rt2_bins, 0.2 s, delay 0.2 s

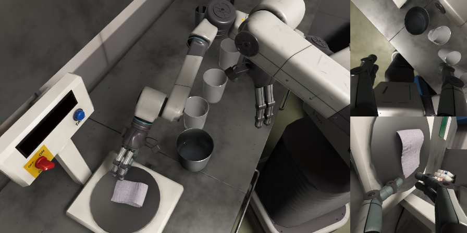R 838 -110 72, 59 50 -64, 41 49 77, 25, tips 0 -21 145, 12 21 147, -12 21 146. L 484 -78 322, 0 0 -100, 0 -100 0, 126, tips 0 75 145, 12 -74 147, -12 -74 147. Camera 798 260 854, -19 -54 -82, -94 34 0

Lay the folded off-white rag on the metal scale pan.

0 126 123 142 128 129 127 183 128 125 128 128 130 128 128 130 128 128 128 128 128 128 128 0 128 128 128 128 128 128 128 128 128
